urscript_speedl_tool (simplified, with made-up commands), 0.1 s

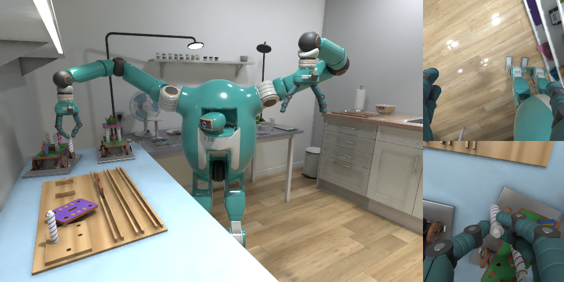R -623 243 1067, -1 100 -1, -74 -2 -68, 6, tips 0 -11 146, 12 11 147, -12 12 147. L 343 115 932, 0 100 0, -100 0 2, 126, tips 0 75 145, 12 -74 147, -12 -74 147. Base. Camera 414, 0 25 97, 100 0 0

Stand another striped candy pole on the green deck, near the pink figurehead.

right: speedl(in_tool([-0.225, -0.050, -0.030, -0.05, 0.06, -0.48]), a=5)
right: rq_move(255)
right: set_thumb([0.000, 0.000, 0.000])
right: set_index([0.000, 0.000, 0.000])
right: set_middle([0.000, 0.000, 0.000])
left: speedl(in_tool([0.000, 0.000, 0.000, 0.00, 0.00, 0.00]), a=5)
left: rq_move(0)
left: set_thumb([0.000, 0.000, 0.000])
left: set_index([0.000, 0.000, 0.000])
left: set_middle([0.000, 0.000, 0.000])
set_base([0.000, 0.000, 0.00])
